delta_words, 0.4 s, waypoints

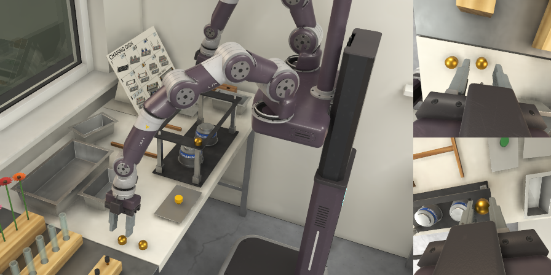R 12 852 1719, -18 98 8, 39 0 92, 27. L -221 1022 1017, -8 98 -19, -92 0 39, 46. Base. Camera 1861, 2 55 83, 100 -4 0

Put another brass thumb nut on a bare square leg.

R right 2 down 26 tipaway 0 close 8 L right 0 B500500500
